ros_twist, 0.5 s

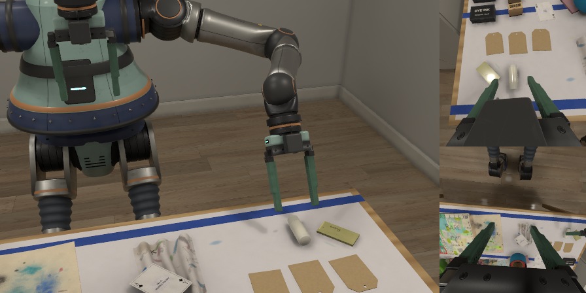R 408 42 293, 0 0 -100, 0 100 0, 80. L 523 410 64, 54 2 -84, 3 -100 0, 66. Camera 1227 93 623, -85 19 -49, 23 97 -1

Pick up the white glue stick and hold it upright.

right_twist: {linear: {x: 0.000, y: 0.000, z: 0.000}, angular: {x: 0.00, y: 0.00, z: 0.00}}
right_gripper: {position: 0.080}
left_twist: {linear: {x: 0.047, y: 0.000, z: -0.078}, angular: {x: 0.02, y: 0.00, z: -0.05}}
left_gripper: {position: 0.053}
